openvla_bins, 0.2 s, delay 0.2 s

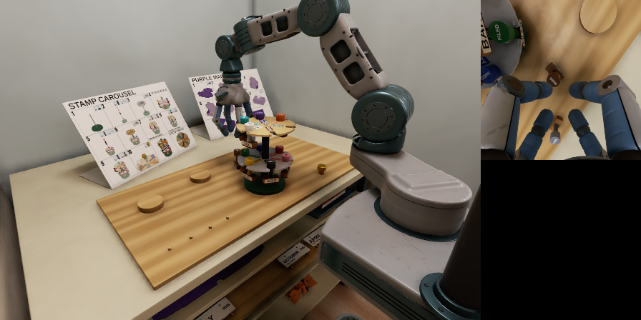R -22 -102 920, 3 90 43, -38 -39 84, 38, tips 0 -29 158, 28 0 157, 0 29 158, -28 0 157. Base. Camera 452, -2 -90 -43

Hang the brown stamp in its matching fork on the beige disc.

129 129 128 128 128 128 61 128 128 128 128 128 128 128 128 128 128 128 128 128 128 128
